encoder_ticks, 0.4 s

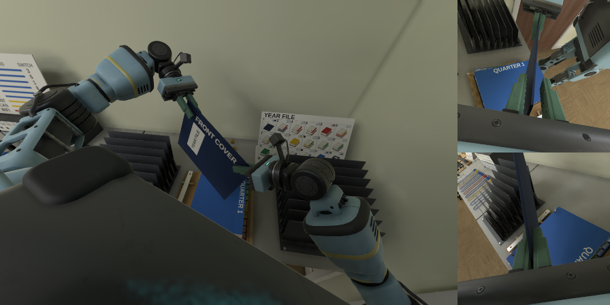R joints 50 3 -50 106 54 -65 -4, 387 172 303, 11 87 -48, 96 -21 -17, 3. L joints 91 63 -69 72 137 -105 -77, 442 365 401, -27 -76 -59, -96 21 17, 21. Torso joints 503. Base. Head 30 45. Camera 103 41 681, 61 35 -71, 50 -87 0
2612,2080,1477,3253,2665,1305,1998,3,3083,2762,1262,2869,3604,851,1177,21,503,0,0,2048,2389,2561

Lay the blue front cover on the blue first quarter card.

2596,2085,1470,3250,2660,1324,1985,0,3104,2745,1268,2809,3596,802,1167,21,503,0,0,2048,2390,2561
